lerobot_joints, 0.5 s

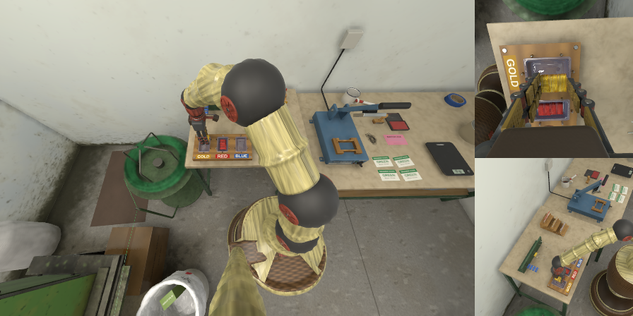R joints -32 18 27 88 -1 46 -53, 534 314 878, 1 0 -100, 100 -8 1, 49. Torso joints 138. Base. Camera 39 189 1608, 44 -5 -90, -10 -99 0
{"j1.pos": -32.1, "j2.pos": 17.6, "j3.pos": 27.5, "j4.pos": 87.9, "j5.pos": -0.6, "j6.pos": 46.3, "j7.pos": -52.8, "grip.pos": 37, "t1.pos": 137.9, "forward.pos": 0.0, "left.pos": 0.0, "turn_left.pos": 0.0}

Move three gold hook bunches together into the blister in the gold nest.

{"j1.pos": -33.6, "j2.pos": 17.8, "j3.pos": 27.9, "j4.pos": 88.2, "j5.pos": -0.1, "j6.pos": 45.5, "j7.pos": -51.6, "grip.pos": 35, "t1.pos": 137.9, "forward.pos": -0.1, "left.pos": 0.0, "turn_left.pos": 0.0}
